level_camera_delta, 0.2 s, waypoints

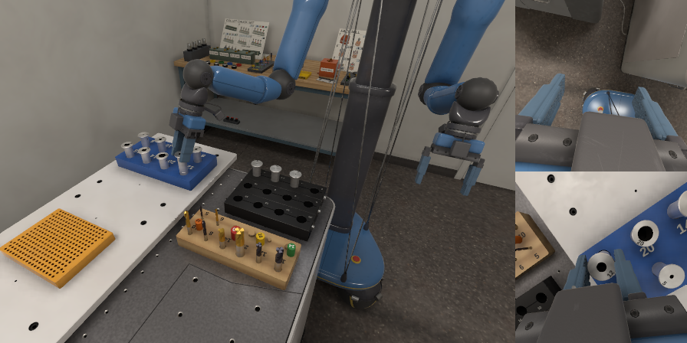R -212 429 653, -29 92 -25, -66 0 75, 36. L 473 436 541, -16 93 -34, -91 0 42, 94. Base. Camera 1449, 1 60 80, 100 -1 0

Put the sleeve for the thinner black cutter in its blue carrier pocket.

R500508500500500500490 L500500500 B500500500
